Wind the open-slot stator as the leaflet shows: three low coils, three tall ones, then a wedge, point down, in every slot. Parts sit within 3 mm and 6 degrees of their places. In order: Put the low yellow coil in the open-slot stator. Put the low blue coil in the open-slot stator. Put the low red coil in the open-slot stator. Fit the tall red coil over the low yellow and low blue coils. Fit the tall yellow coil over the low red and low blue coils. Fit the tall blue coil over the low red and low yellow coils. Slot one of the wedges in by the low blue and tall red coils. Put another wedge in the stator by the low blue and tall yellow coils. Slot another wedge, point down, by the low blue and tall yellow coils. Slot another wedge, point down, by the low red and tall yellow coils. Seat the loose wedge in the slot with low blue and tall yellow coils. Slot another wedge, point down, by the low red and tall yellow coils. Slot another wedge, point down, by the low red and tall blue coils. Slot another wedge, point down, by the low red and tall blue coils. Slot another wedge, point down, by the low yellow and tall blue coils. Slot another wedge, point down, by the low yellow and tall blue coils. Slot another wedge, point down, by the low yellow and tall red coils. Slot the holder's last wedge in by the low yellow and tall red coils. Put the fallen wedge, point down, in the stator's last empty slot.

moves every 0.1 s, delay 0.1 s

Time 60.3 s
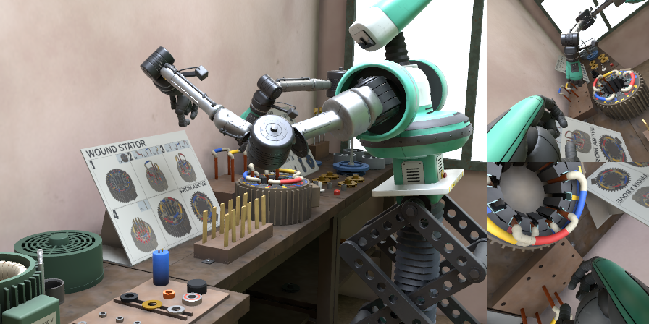C511 R503579732496560580438561451012t518527606i518566608m507543574r490540566l479539560e581533760 L466551638508596528472529409013t518473606i517433608m506457574r490460566l478461560e516554572

R485502537481533516500
R486503537481533515500e513508508
R487503537481534515500e512507507
R487502538480534515500e511507507
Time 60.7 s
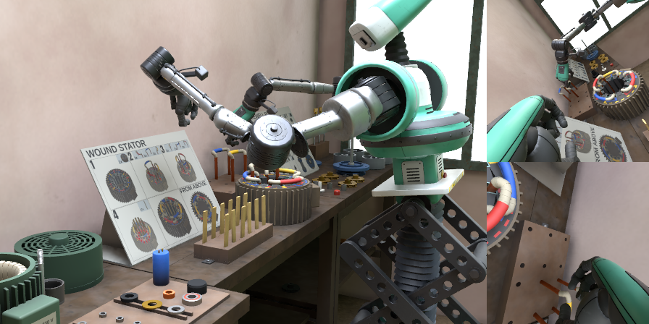C511 R498581747514581557409534475012t518527606i518566608m507543574r490540566l479539560e587537764 L466551638508596528472529409013t518473606i517433608m506457574r490460566l478461560e516554572

R488504538480533514500
R488503538480532514500
R489503537480532513500
R491503532482528511500
